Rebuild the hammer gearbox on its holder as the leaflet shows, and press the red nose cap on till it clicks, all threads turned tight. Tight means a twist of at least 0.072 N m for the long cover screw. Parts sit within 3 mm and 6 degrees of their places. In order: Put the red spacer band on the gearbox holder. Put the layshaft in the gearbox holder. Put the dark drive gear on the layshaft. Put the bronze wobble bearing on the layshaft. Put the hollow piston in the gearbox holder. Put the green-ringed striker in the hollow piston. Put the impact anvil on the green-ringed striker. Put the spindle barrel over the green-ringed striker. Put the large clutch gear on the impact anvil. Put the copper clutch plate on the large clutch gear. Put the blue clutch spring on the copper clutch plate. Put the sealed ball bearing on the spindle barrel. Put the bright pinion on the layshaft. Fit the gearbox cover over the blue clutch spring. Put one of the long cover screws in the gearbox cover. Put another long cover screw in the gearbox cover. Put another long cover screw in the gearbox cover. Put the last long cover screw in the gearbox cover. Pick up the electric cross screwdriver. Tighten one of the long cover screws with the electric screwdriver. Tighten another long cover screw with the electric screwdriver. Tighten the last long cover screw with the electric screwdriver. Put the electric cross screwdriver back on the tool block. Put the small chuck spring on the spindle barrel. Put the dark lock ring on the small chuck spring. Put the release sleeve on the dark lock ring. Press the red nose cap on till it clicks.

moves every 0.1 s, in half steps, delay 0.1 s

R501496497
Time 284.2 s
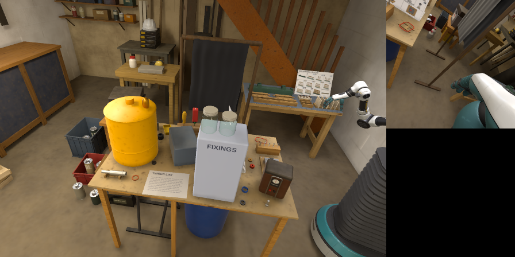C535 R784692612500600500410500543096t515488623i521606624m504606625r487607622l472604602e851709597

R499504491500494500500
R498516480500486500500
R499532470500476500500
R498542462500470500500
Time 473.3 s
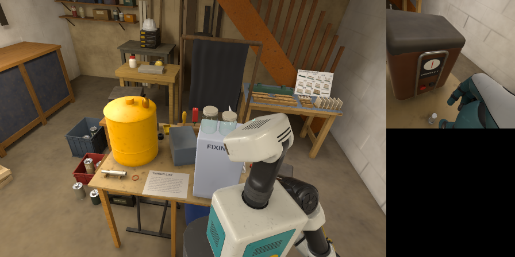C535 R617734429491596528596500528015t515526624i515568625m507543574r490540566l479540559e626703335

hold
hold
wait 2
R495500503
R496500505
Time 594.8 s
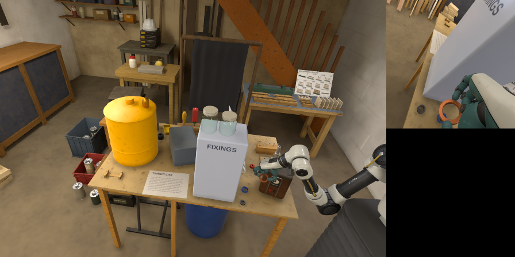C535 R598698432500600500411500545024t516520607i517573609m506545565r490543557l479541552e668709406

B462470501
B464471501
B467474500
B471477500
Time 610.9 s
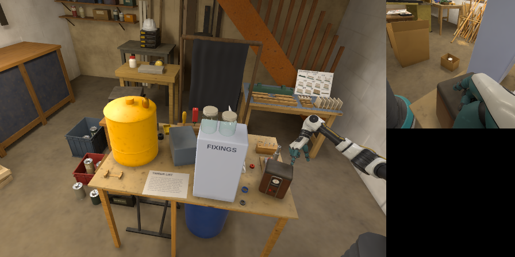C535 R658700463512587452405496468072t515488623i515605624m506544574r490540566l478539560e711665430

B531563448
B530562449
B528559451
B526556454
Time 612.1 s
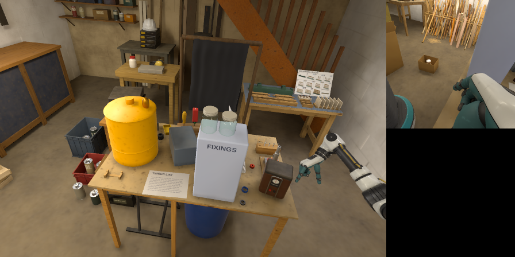C535 R653700429495587450400496503072t515488623i515605624m506544574r490540566l478539560e689665377

B503508494
hold
hold
hold
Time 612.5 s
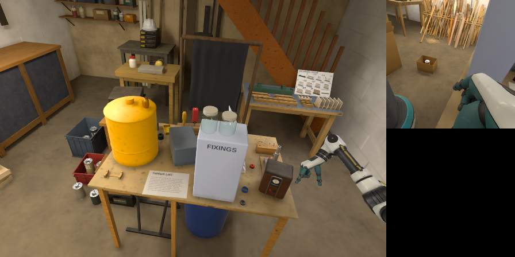C535 R653701428494587451400496505072t515488623i515605624m506544574r490540566l478539560e687665374

hold
hold
R495486496500508500500t500510502i500490502
R492482498499520503500t500512501i500488501
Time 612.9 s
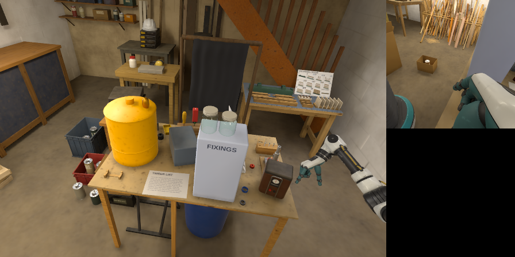C535 R652700428494587450400496505071t515488623i515605624m506544574r490540566l478539560e688665374

R478488502498530504500t500514501i500487501
R461502505499534505500t500511500i500489500
R450508506499538505500t500512500i500488500
R449510507499540505500t500511500i500489500
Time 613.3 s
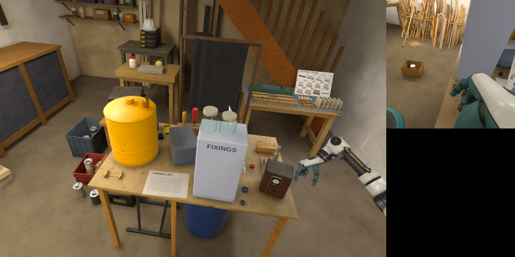C535 R646700429481586452404493526046t515505625i515587626m506544574r490540566l478539560e695662371

R449510507499540505500t500506500i500501500
R449510507499540505500t500504500i500496500m500500499r500500499
R449510507499540505500i500496500m499500500r500500501
R449510507499540505500t500503500i500496500r500500501
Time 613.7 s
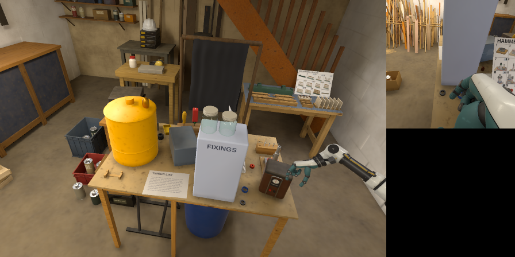C535 R635702431466584458415491552034t515513625i515581626m506544574r490540566l478539560e702659367

R449510507499540505500t500501500i500498500r500500501
R447512508499540505500t501507499i501492499m501500499r500500498l500500499
R449512507500540504500t500502500i500496500m501500500r500500499l501500500
R448512506500540504500i500501500
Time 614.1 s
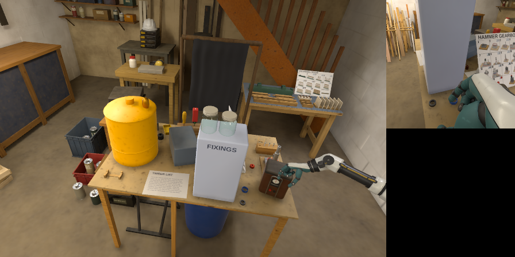C535 R624705433452582468433489574026t515518624i516574625m506543574r490540566l478539559e705657364

R448512506499538505500m500500501l500500501
R446512507499538505500
R444510508499540505500
R443510506499540505500
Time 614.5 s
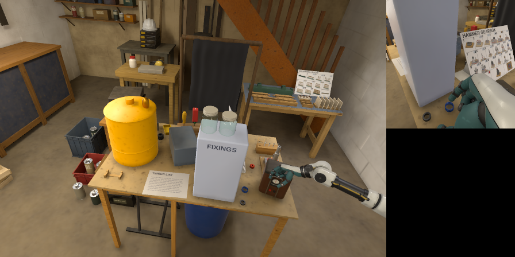C535 R613708436442580482456488589028t515517625i515577625m506543574r490540566l478539560e703669360

R446510507499540505500
R446512507499540505500
R448514506498540504500
R449516507499540503500
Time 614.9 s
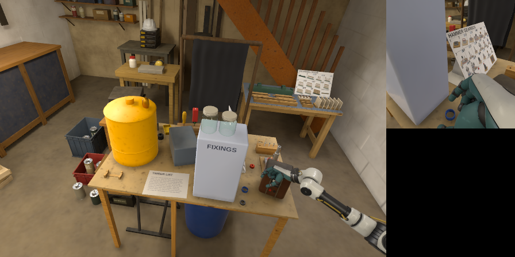C535 R602710438436577498483489598028t515517625i515577625m506543574r490540566l478539560e688692352

R455520511499540503500
R463526513498540504500
R471530515498540504500
R478536518498538504500
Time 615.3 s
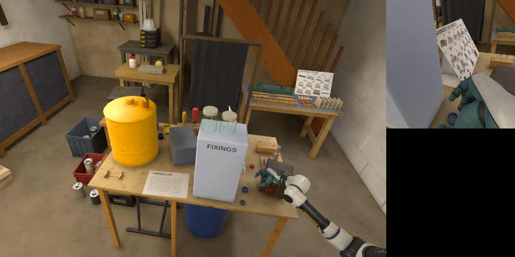C535 R594715441436575515512490599028t515517625i515577625m506543574r490540566l478539560e665706345

R486540520499538505500
R492544521499540505500
R494546522498540504500
R495544524499538503500
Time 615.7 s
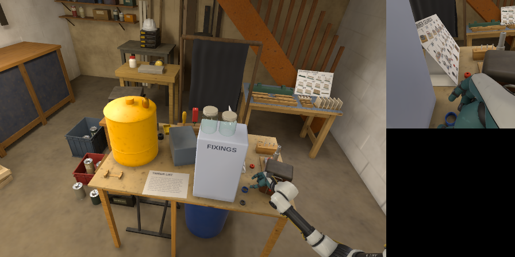C535 R591724446439573531539493592028t515517625i515577625m506543574r490540566l478539560e650711340

R495546524499538503500
R495546524499540505500
R495544524499540505500
R495544524499540505500
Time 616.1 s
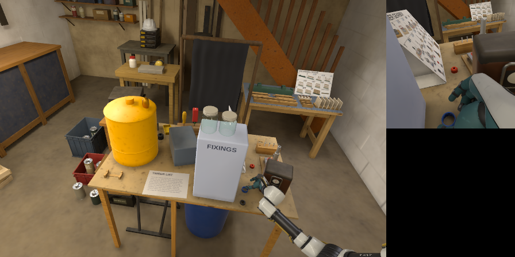C535 R591734452448572546563496578028t515517625i515577625m506543574r490540566l478539560e639710339

R495544524498538504500
R496544521498538504500
R498536513499532503500
R498526504500524504500
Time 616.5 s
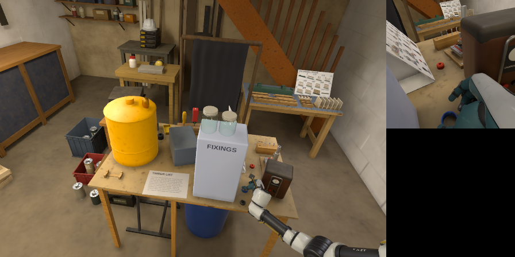C535 R590744458460571557581499558028t515517625i515577625m506543574r490540566l478539560e628705345

R499512498
R501500497500504500500
hold
hold
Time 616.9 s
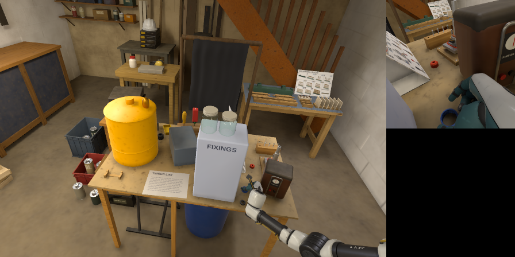C535 R590747458464571560586500552028t515517625i515577625m506543574r490540566l478539560e625703347

hold
hold
hold
R502496499
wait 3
R500514500
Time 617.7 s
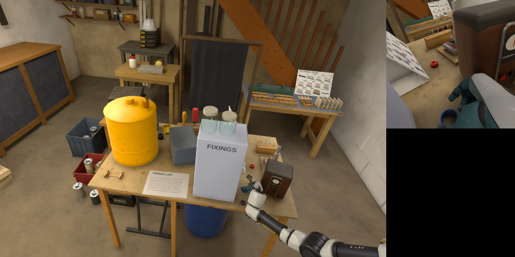C535 R590747458464571560586500552028t515517625i515577625m506543574r490540566l478539560e624703347

R502532503501502502500
R504538502
R502530499
R500518496
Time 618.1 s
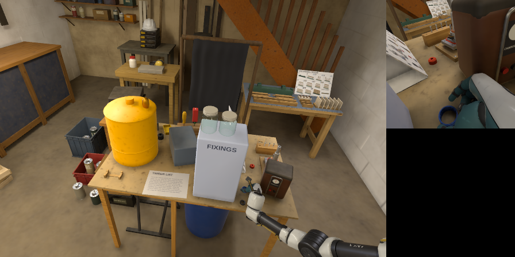C535 R591753459464570561586500551028t515517625i515577625m506543574r490540566l478539560e624701349

hold
hold
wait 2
Rt500506500i500495500
hold
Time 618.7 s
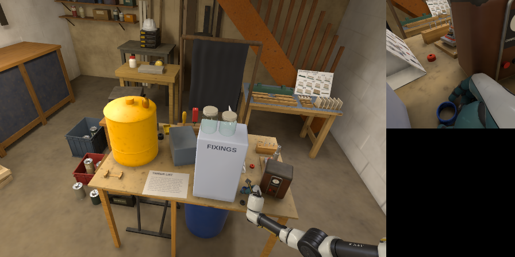C535 R591755459464570561586501551028t515517625i515577625m506543574r490540566l478539560e623701350

Rt500506500i500495500
Rt500502500i500495500
Rt500504499i500496499m500500499l501500499
Rt501508498i501492498m500500497r500500498l501501498
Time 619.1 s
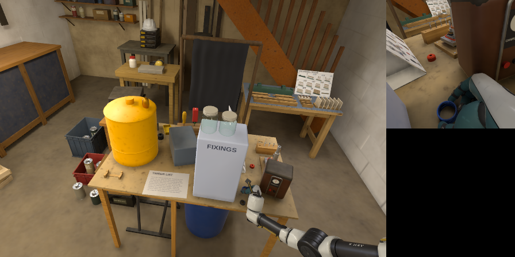C535 R591755459464571561586501551021t515522625i515573626m506543574r490540566l478539560e623701350

Rt501511498i501491498r500500497l501500497
Rm500500497r500500497l501500497
R499490498i501490498m500500497r500500497l501500497
R501480497m500500497r500500497
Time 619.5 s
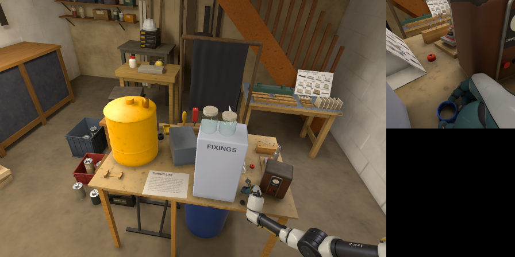C535 R591755459464571561586501551020t515523624i515572625m506544571r490540563l479539557e623701350

R501474497m500500497r500500497l500500498
R501472497
R499478498m500500497r500501497l500500498
R499488498
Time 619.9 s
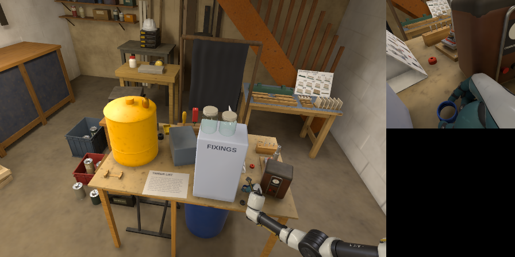C535 R591751459464571561586501551020t515523624i515572625m507544568r490540560l479539554e624702349

Rm500500497r500501498l500501498
R501494497
Rm500501498r499501499l500501499
hold
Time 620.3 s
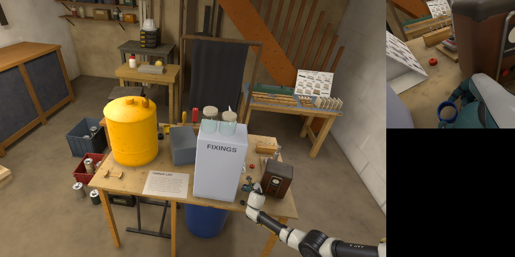C535 R591750459464571561586501551020t515523624i515572625m507544564r490541557l479540552e624702348

R501494497500498500500
R501478495500490500500r500501499l500501499
R503458489500482500500
R504438479500474500500
